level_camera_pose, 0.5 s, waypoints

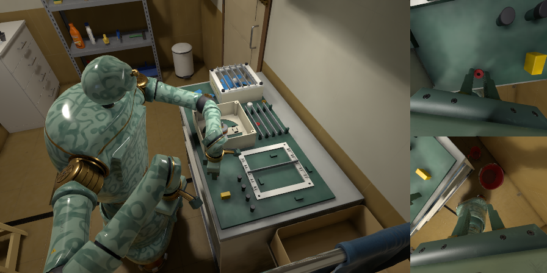R -115 666 316, 0 100 -1, -31 -1 -95, 38. L 8 814 545, 0 100 0, -14 0 -99, 21. Base. Camera 1659, -3 73 68, 100 4 0
R471666329500600499469499405038 L502704386500600500486500401021 B500500500

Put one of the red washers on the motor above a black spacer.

L505685396500600500496500400017
